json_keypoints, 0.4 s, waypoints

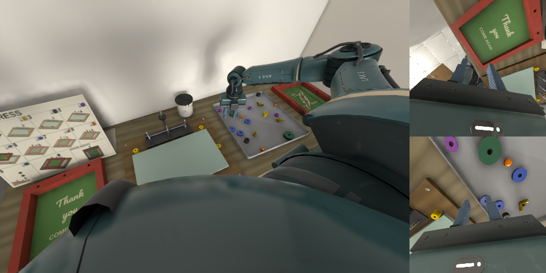R 456 -401 878, 1 -1 -100, -48 -88 0, 35. L 317 351 1044, -1 1 -100, 71 -71 -1, 45. Base. Head -31 53. Camera 93 -38 1365, 52 -31 -80, -51 -86 0
{"right": {"points": [455.4, -400.5, 997.9, 469.4, -377.0, 877.8, 443.2, -425.3, 877.9]}, "left": {"points": [318.7, 350.5, 1163.7, 340.2, 327.9, 1043.3, 294.1, 374.2, 1044.1]}, "base": [0.0, 0.0, 0.000], "head": [-0.540, 0.925]}

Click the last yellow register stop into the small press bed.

{"right": {"points": [416.4, -555.1, 1001.8, 439.4, -540.9, 881.7, 394.1, -572.1, 881.9]}, "base": [0.1, 0.0, 0.000]}
